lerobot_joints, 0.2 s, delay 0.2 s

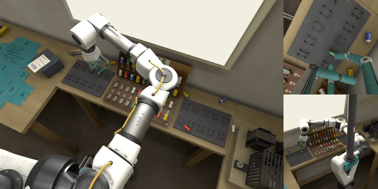R joints 96 20 -84 84 -96 89 -108, 594 47 54, 10 7 -99, 98 -16 9, 46, tips 0 53 154, 15 8 199, -15 9 199. Torso joints 247. Base. Camera 96 -335 873, 45 13 -88, 24 -97 -2
{"j1.pos": 95.7, "j2.pos": 20.0, "j3.pos": -83.8, "j4.pos": 83.8, "j5.pos": -96.2, "j6.pos": 89.3, "j7.pos": -107.7, "grip.pos": 26, "thumb_x.pos": 0.0, "thumb_y.pos": 53.0, "thumb_z.pos": 154.3, "index_x.pos": 15.1, "index_y.pos": 8.3, "index_z.pos": 199.2, "middle_x.pos": -15.2, "middle_y.pos": 9.3, "middle_z.pos": 199.5, "t1.pos": 247.4, "forward.pos": 0.0, "left.pos": 0.0, "turn_left.pos": 0.0}

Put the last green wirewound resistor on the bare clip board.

{"j1.pos": 94.7, "j2.pos": 18.3, "j3.pos": -84.1, "j4.pos": 82.6, "j5.pos": -97.8, "j6.pos": 87.2, "j7.pos": -107.1, "grip.pos": 26, "thumb_x.pos": 0.0, "thumb_y.pos": 53.1, "thumb_z.pos": 154.2, "index_x.pos": 15.7, "index_y.pos": 8.4, "index_z.pos": 199.1, "middle_x.pos": -15.0, "middle_y.pos": 9.3, "middle_z.pos": 199.5, "t1.pos": 247.4, "forward.pos": 0.0, "left.pos": -0.1, "turn_left.pos": 0.0}
